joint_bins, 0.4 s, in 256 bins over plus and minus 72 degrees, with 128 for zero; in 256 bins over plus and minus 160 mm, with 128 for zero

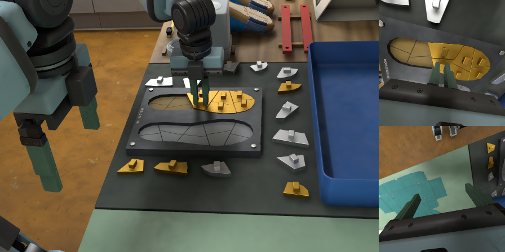R joints 146 36 -82 108 -63 105 -103, 424 -145 299, 0 0 -100, 0 100 0, 110. L joints 127 68 -105 113 88 -81 -40, 459 360 38, 0 0 -100, 100 10 0, 11. Torso joints 358. Base. Camera 715 -590 695, -23 77 -60, 97 23 -9

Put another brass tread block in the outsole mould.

128 128 128 128 128 128 128 255 128 128 128 128 128 128 128 54 128 128 128 128
